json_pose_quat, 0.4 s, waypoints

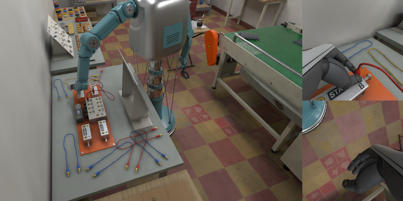R -21 -416 603, -68 -22 -70, 73 -11 -67, 25, tips 15 27 124, 21 67 125, 4 67 126. L 150 623 868, 54 -48 -69, -59 -80 9, 0, tips 17 -35 124, 17 -57 125, 6 -44 64. Base. Camera -1094 948 1795, 57 -48 -67, -63 -78 2
{"right": {"position": [-0.021, -0.416, 0.603], "rotation": [0.172, -0.659, -0.645, 0.347], "gripper": 0.025, "thumb": [0.015, 0.027, 0.124], "index": [0.021, 0.067, 0.125], "middle": [0.004, 0.067, 0.126]}, "left": {"position": [0.150, 0.623, 0.868], "rotation": [0.164, 0.879, -0.270, 0.357], "gripper": 0.000, "thumb": [0.017, -0.035, 0.124], "index": [0.017, -0.057, 0.125], "middle": [0.006, -0.044, 0.064]}, "base": [0.000, 0.000, 0.000]}

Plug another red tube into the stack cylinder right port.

{"right": {"position": [-0.021, -0.416, 0.604], "middle": [0.004, 0.067, 0.125]}, "left": {"position": [0.149, 0.618, 0.859], "rotation": [0.167, 0.880, -0.269, 0.353], "thumb": [0.020, -0.072, 0.104], "index": [0.023, -0.023, 0.105]}}
